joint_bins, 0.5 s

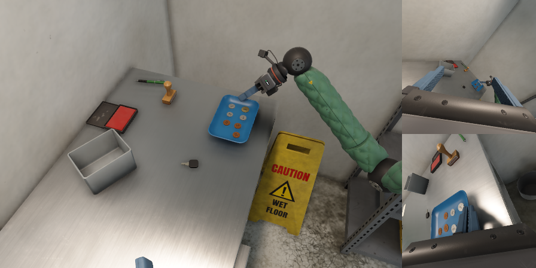R joints 4 30 29 116 -119 87 10, 673 -564 938, 69 35 -63, -1 -87 -50, 2. L joints 39 30 -5 131 -106 71 23, 673 154 1297, 54 -83 -13, -75 -55 37, 110. Torso joints 677. Camera 536 179 1648, 23 -59 -77, -94 -34 -2

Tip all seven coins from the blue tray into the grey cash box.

155 132 109 146 103 141 178 0 128 128 128 128 128 128 128 255 128
